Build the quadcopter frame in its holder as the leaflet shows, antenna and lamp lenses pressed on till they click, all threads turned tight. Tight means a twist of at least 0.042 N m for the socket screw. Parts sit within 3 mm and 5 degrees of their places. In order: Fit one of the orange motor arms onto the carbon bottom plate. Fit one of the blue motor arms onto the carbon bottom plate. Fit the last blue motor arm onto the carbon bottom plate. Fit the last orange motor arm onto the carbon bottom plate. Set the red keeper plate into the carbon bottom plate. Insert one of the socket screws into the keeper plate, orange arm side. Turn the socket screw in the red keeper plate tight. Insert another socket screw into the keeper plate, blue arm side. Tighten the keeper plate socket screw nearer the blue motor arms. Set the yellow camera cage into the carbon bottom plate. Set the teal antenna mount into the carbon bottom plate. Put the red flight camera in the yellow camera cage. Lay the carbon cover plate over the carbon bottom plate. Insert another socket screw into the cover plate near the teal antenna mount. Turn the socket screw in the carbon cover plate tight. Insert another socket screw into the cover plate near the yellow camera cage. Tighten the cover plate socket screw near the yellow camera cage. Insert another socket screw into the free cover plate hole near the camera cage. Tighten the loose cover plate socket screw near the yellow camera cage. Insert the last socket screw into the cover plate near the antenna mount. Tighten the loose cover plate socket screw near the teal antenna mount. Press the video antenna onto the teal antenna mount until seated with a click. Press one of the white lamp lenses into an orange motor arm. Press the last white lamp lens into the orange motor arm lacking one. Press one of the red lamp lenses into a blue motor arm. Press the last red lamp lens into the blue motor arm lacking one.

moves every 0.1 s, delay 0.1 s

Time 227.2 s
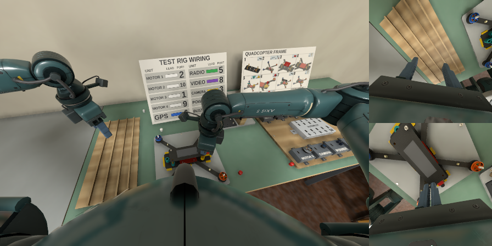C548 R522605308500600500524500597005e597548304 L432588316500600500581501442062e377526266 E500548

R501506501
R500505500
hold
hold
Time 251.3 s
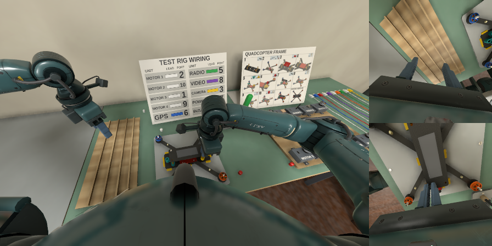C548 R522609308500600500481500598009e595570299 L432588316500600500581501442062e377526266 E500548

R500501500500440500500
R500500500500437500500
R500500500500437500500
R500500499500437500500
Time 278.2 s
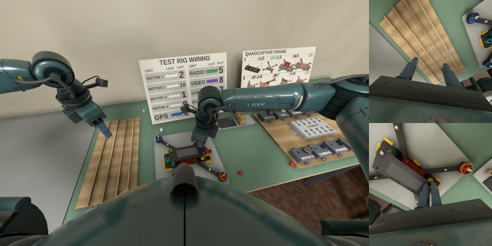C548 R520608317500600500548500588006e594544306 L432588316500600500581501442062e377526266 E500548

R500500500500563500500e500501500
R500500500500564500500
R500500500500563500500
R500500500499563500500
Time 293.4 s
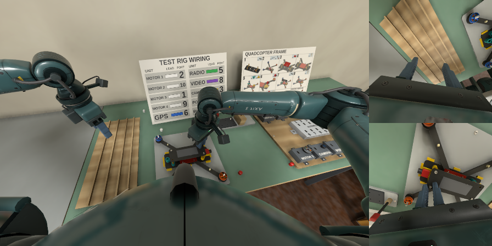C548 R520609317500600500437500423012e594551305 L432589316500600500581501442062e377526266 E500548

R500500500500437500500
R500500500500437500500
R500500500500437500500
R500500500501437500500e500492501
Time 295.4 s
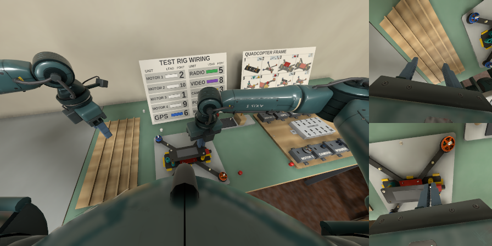C548 R520609317500600500598500522005e594546306 L432589316500600500581501442062e377526266 E500548

R500500500500563500500
R500500500500563500500
R500500500500563500500
R499500500500563500500
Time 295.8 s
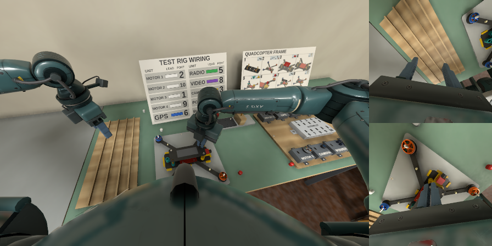C548 R520609317500600500578500438005e594547306 L432589316500600500581501442062e377526266 E500548

R499500500500563501500e499501500
R499500500500563501500
R500500500500564500500
R500500501500563500500
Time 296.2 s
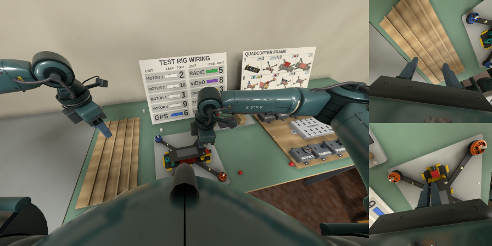C548 R520609317500600500500500400005e594549306 L432588316500600500581501442062e377526266 E500548

R500500501500564500500
R500500501500564500500
R500500501500563500500
R500500501500563500500
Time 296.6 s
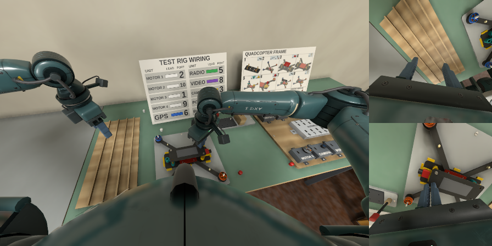C548 R520609317500600500416500446005e594552305 L432588317500600500581501442062e377526266 E500548

R500500501500563500500
R500500501500563500500e501504499
R500500501500563500500
R500500501500563500500
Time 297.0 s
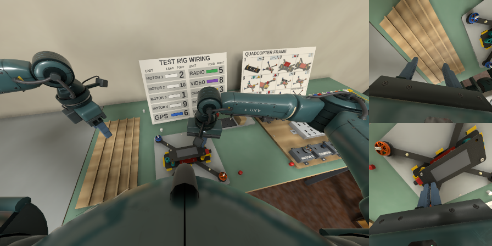C548 R520609317500600500402500522005e594554305 L432588317500600500581501442062e377526266 E500548

R500500501500562500500
R501500501500564500500
R501500501500559500500
R500500501500538500500
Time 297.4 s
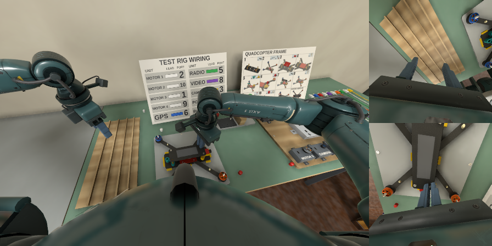C548 R520609317500600500456500590005e594557304 L432588316500600500581501442062e377526266 E500548

R500500501500515499500e499498501
hold
hold
R500500501500474500510
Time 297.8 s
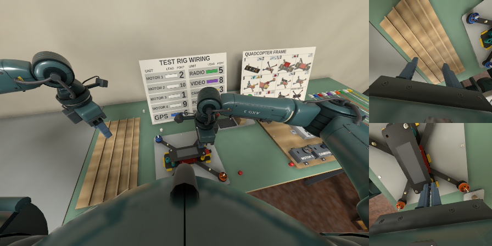C548 R520609317500600500489500599005e594558304 L432589317500600500581501442062e377526266 E500548

R500500500500449500507
R500499500500438500500
R500499499500436500500
R500500500501437500500
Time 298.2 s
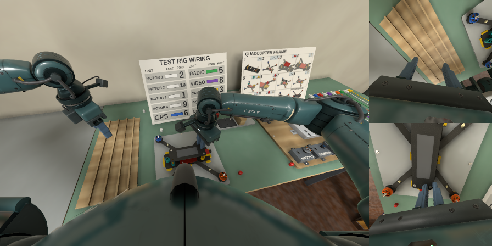C548 R520609317500600500438500578012e594556304 L432589316500600500581501442062e377526266 E500548

R500500500500437500500
R500500500500438500500
R500500500500437500500
R500500500500436500500
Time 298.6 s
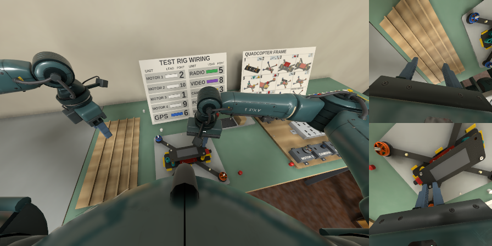C548 R520609317500600500400500501012e594554305 L432589316500600500581501442062e377526266 E500548

R500500500500438500500e502492501
R500500500500438500500
R500500500500437500500
R500500500500437500500
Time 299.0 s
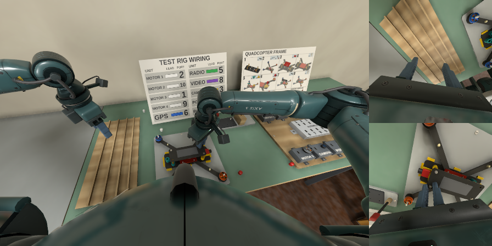C548 R520609317500600500437500422012e594551305 L432588316500600500581501442062e377526266 E500548

R500500500500438500500
R500500500500436500500
R500500500500437500500
R500500500500437500500
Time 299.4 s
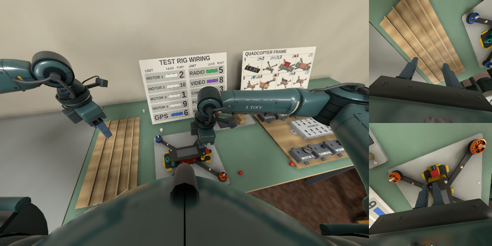C548 R520609317500600500521500402012e594549306 L432588316500600500581501442062e377526266 E500548

R500500500500438500500
R500500500500438500500e500491501
R500500500500436500500
R500500500500436500500
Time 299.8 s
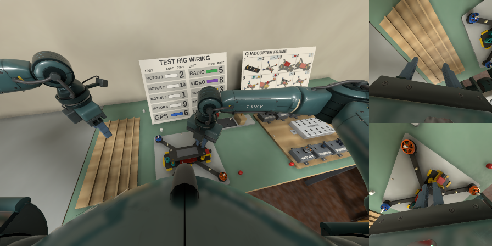C548 R520609317500600500590500455012e594547306 L432588316500600500581501442062e377526266 E500548

R500500500500437500500
R500500500500437500500
R500500500500437500500
R500500500500437500500
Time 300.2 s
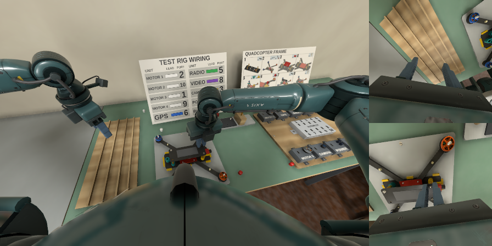C548 R520609317500600500591500542012e594545306 L432588316500600500581501442062e377526266 E500548

R500500500500445500488
R500500500500487500500
R500500500500532500500
R500500500500558500500
